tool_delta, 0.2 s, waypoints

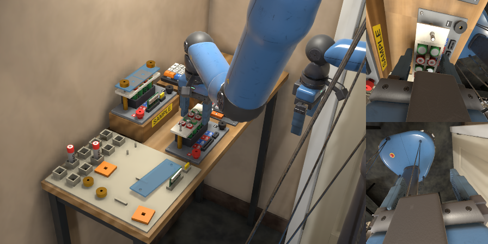R 363 777 1067, 0 100 0, 58 0 82, 94. L 61 801 1115, 0 100 0, 86 0 -52, 60. Base. Camera 876, 2 60 80, 100 -3 0

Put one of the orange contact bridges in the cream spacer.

R500500500 L500500498500500500507
